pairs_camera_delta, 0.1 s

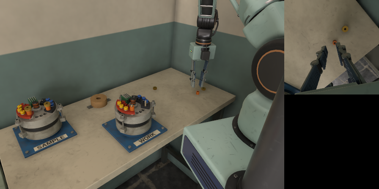R 256 -57 960, 0 86 51, 99 -5 9, 28. Base. Camera 513, 0 -86 -52

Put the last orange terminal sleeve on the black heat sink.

position x=+10 y=-1 z=+12 rotation rx=+0.6 ry=+2.3 rz=+1.5 | base forward=+0 left=+0 turn_left=+0.0
